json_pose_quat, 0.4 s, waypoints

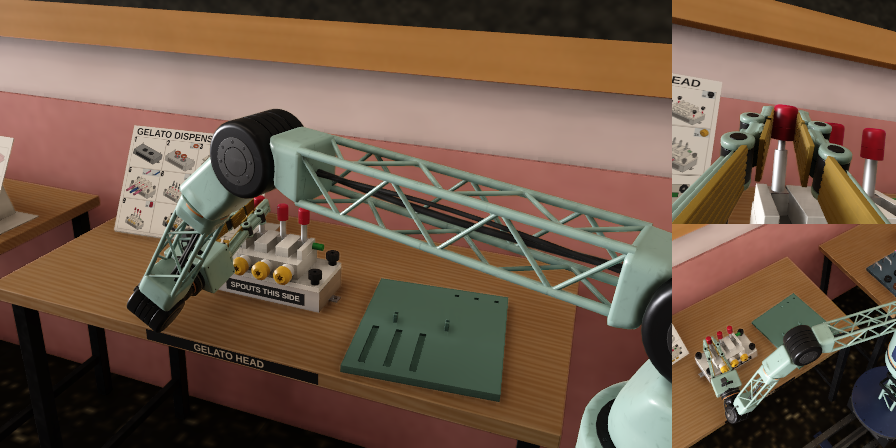R 878 -541 188, -19 -94 30, -98 19 -1, 23. Base. Camera 206 712 765, 32 -86 -40, -93 -36 2
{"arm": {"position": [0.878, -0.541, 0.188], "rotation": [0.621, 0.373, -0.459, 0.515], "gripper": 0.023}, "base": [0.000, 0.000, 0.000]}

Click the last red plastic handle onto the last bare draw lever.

{"arm": {"position": [0.878, -0.544, 0.185], "rotation": [0.618, 0.376, -0.460, 0.515], "gripper": 0.013}}
